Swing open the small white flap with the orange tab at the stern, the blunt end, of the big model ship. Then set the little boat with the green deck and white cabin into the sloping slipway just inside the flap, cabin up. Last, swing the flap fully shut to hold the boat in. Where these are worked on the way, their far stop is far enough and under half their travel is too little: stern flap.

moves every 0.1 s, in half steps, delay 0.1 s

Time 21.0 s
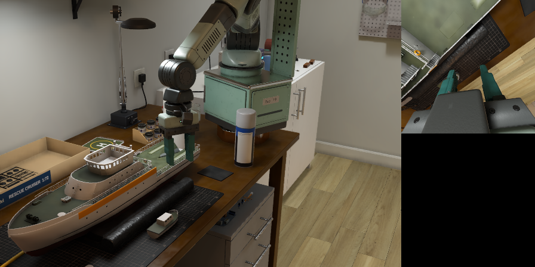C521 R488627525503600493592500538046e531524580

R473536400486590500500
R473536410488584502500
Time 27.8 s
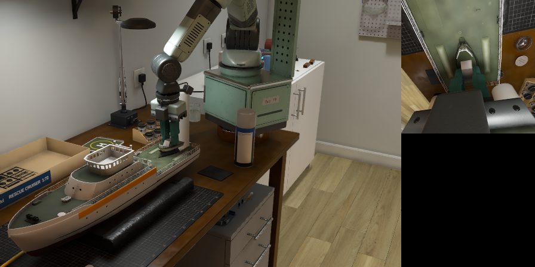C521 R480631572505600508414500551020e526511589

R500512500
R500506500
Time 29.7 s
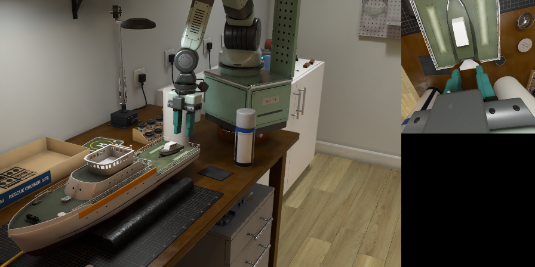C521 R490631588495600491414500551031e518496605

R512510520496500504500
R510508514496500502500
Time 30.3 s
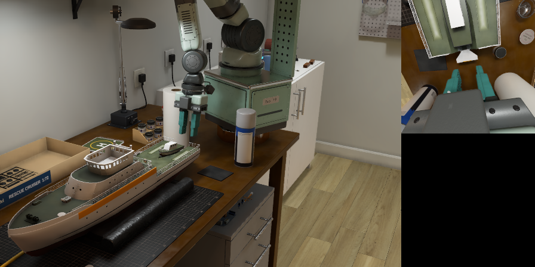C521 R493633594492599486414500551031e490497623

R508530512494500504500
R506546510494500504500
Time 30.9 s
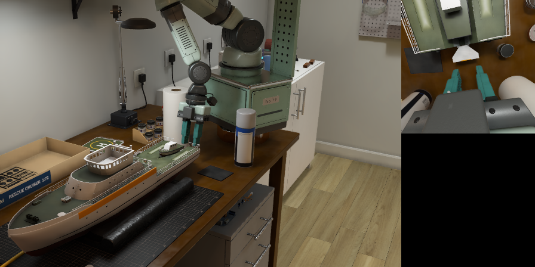C521 R495643597489597481414500551031e473511627

hold
hold
R500510500
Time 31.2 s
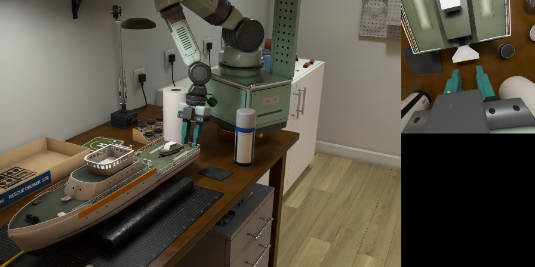C521 R495643597488597481414500551031e473512627

R498522498
R496530494
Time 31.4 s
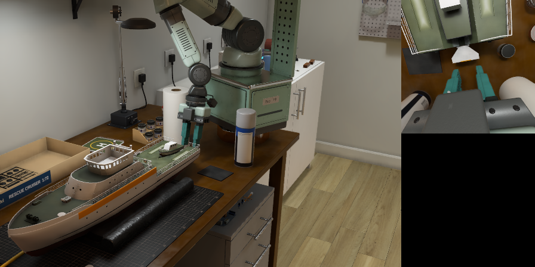C521 R495645597489597481414500551031e472513626

R494532490
R492522486
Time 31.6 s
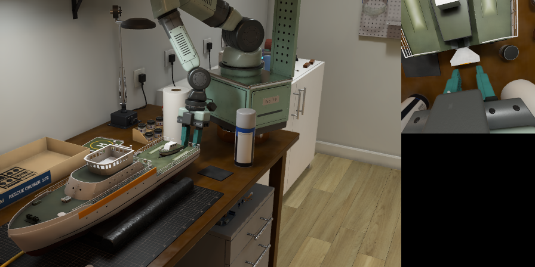C521 R494648596489597481414500551031e470517625

R492510486
R494496490
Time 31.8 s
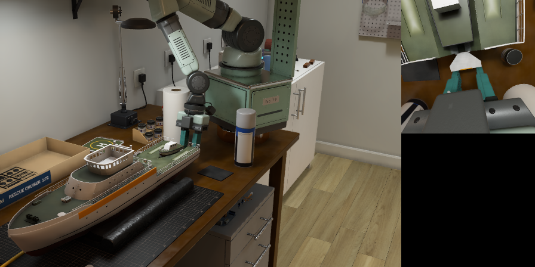C521 R493650594489597481414500551031e469519624

R498484496
R498476496
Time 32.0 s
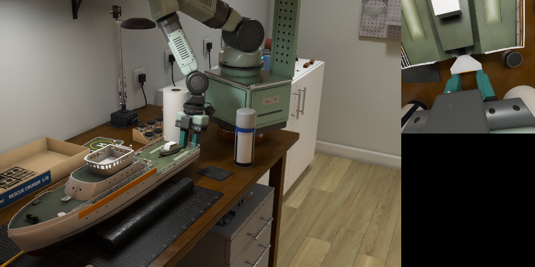C521 R493649594489598481414500551031e470519623

R496474494
R496474494
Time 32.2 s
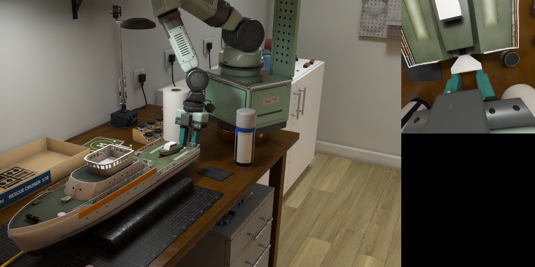C521 R493647593489597481414500551031e472516623

R494476492e516472508
R492478488
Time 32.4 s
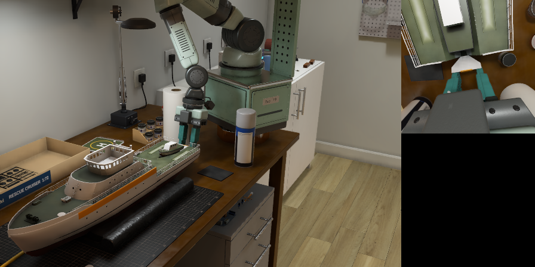C521 R492644593488597481414500551031e474512624

R490482484
R492486486
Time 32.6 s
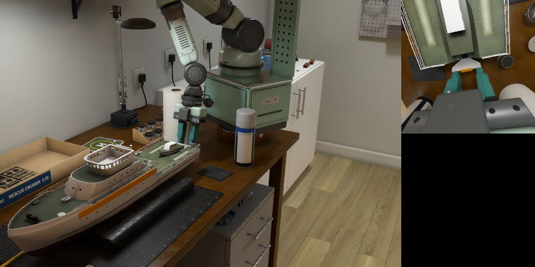C521 R491642591489597481414500551031e476510624

R492492486
R494496490
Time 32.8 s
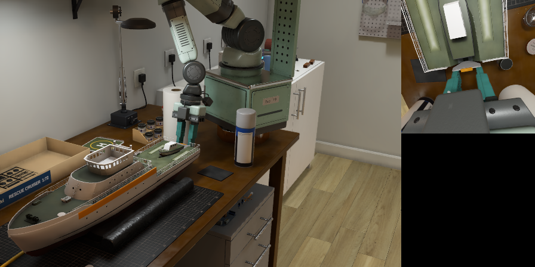C521 R490641590489597481414500551031e478508624

R496498494
R498500496
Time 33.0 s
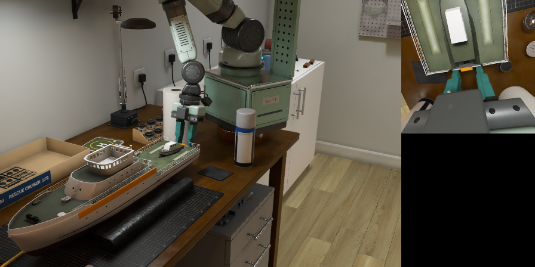C521 R490640589489597481414500551031e479507623

hold
hold
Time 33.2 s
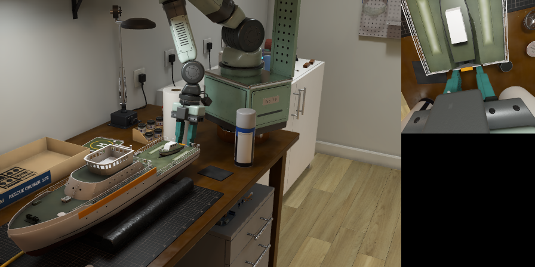C521 R490640589489598481414500551031e479507623

hold
R500496502
R504490506500500500500
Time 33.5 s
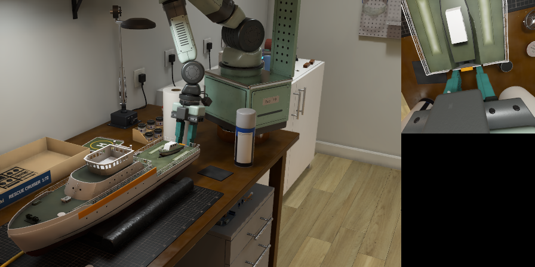C521 R490640588489598481414500551031e479507623

R508478512504500498500
R508464514506500496540
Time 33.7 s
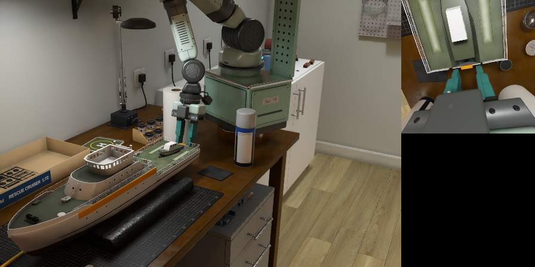C521 R491639589489598482414500551031e480506623

R506458510506500496540
R504462506506500496540
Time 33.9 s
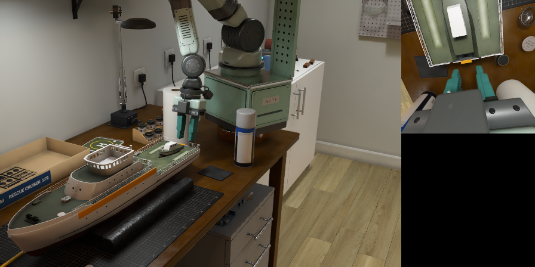C521 R491635591490598484414500551031e485501623

R504464508506500496540
R500466502504500498540
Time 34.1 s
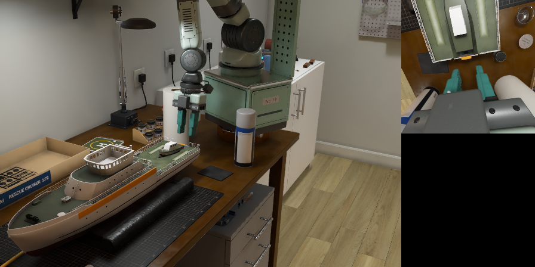C521 R492631592492599486414500551031e494495622

R500468496502500500540
R500474496502500500540
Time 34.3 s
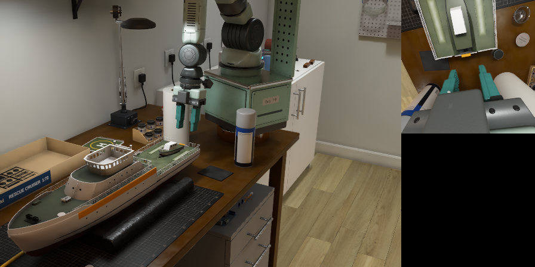C521 R492627592493599487414500551048e505491619

R500484502502500498538
hold
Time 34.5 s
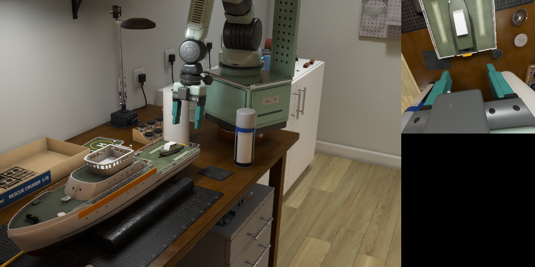C521 R492624591493599487414500551077e516489614

hold
R500500502
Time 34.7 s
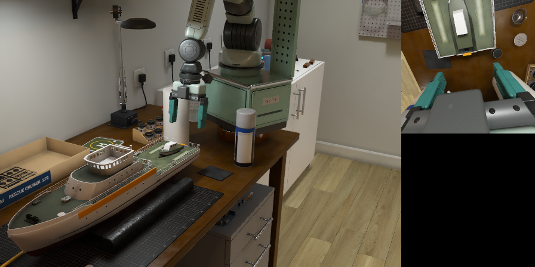C521 R492624591494599488414501551094e518489614

hold
R500500500
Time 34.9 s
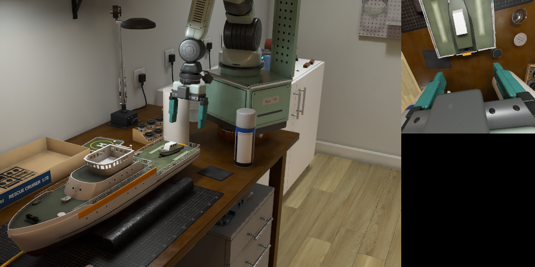C521 R492624592493599488414501551094e518489614

hold
hold
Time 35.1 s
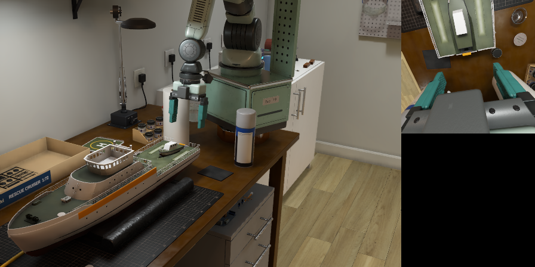C521 R492624592493599488414501551094e518489614

hold
hold
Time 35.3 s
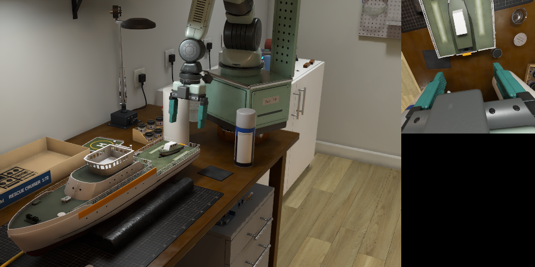C521 R492624592493599488414501551094e518489613

hold
hold
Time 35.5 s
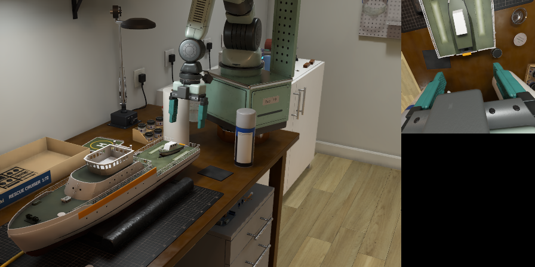C521 R492624592493599488414501551094e518489613

done
